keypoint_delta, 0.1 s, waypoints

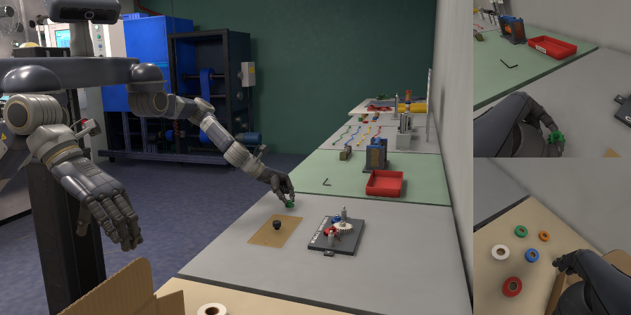R -233 272 635, 0 100 0, 92 0 -40, 96, tips 15 -12 123, 21 106 124, 4 106 125, -13 107 122, -28 104 102. L 157 456 1297, 38 82 -43, -74 0 -67, 5, tips 15 -32 124, 16 -60 126, 7 -44 68, -10 -40 60, -21 -40 55. Base. Camera 493, -1 23 97, 100 5 0

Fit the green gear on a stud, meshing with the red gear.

R500500499 L527475444493499498487499489t501489497i501510496m500500497r500500498l500499498 B500500500
